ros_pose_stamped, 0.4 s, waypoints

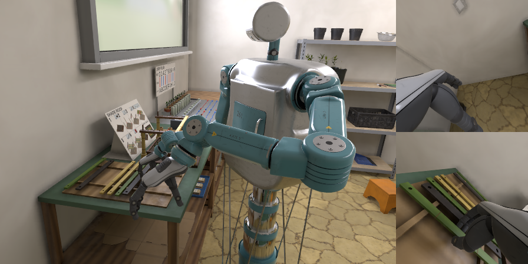R 403 -359 832, 1 -1 -100, 81 -58 1, 20, tips 16 29 124, 21 64 126, 4 64 125. L 514 211 1052, 0 0 -100, -100 0 0, 96, tips 15 12 123, 21 -106 124, 4 -106 125. Base. Camera 677 797 1456, -39 -86 -32, -91 41 3
right_pose: {position: {x: 0.4031, y: -0.3586, z: 0.8322}, orientation: {x: 0.889, y: 0.458, z: 0.001, w: 0.004}}
right_gripper: {position: 0.0205}
right_thumb: {thumb_x: 0.0156, thumb_y: 0.0287, thumb_z: 0.1239}
right_index: {index_x: 0.0211, index_y: 0.0640, index_z: 0.1257}
right_middle: {middle_x: 0.0043, middle_y: 0.0643, middle_z: 0.1254}
left_pose: {position: {x: 0.5144, y: 0.2113, z: 1.0521}, orientation: {x: 0.707, y: -0.707, z: 0.000, w: 0.000}}
left_gripper: {position: 0.0960}
left_thumb: {thumb_x: 0.0152, thumb_y: 0.0120, thumb_z: 0.1231}
left_index: {index_x: 0.0212, index_y: -0.1057, index_z: 0.1242}
left_middle: {middle_x: 0.0041, middle_y: -0.1062, middle_z: 0.1253}
base: {forward: 0.0000, left: 0.0000, turn_left: 0.000}

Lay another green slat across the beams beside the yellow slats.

right_pose: {position: {x: 0.4018, y: -0.3587, z: 0.8302}, orientation: {x: 0.889, y: 0.458, z: 0.000, w: 0.002}}
right_gripper: {position: 0.0147}
right_thumb: {thumb_x: 0.0156, thumb_y: 0.0357, thumb_z: 0.1249}
right_index: {index_x: 0.0211, index_y: 0.0580, index_z: 0.1257}
right_middle: {middle_x: 0.0045, middle_y: 0.0654, middle_z: 0.1248}
left_pose: {position: {x: 0.5141, y: 0.2108, z: 1.0519}, orientation: {x: 0.707, y: -0.707, z: 0.000, w: 0.000}}
base: {forward: 0.0001, left: 0.0004, turn_left: 0.000}
